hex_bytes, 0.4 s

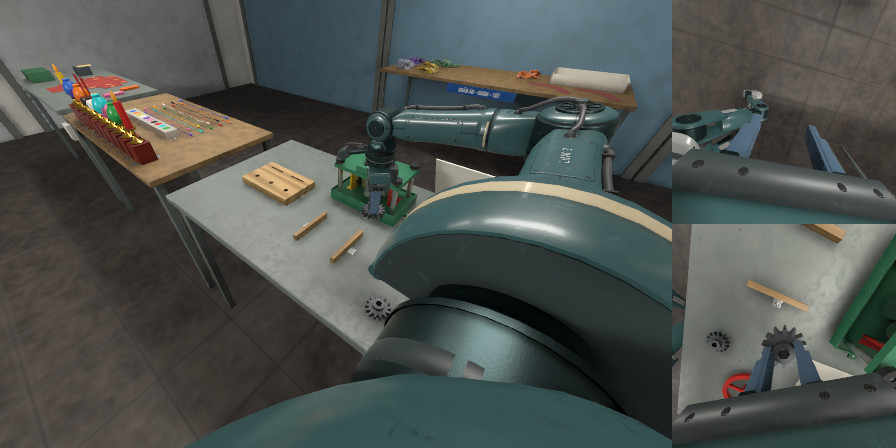R 99 408 541, -1 100 -2, 6 2 100, 29. L -448 231 -215, 0 100 -1, -80 0 61, 60. Base. Head -52 41. Camera 1380, 0 66 75, 100 0 0

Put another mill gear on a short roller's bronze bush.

800800800800800800FFF80080080080080080073BD3C64D802800800
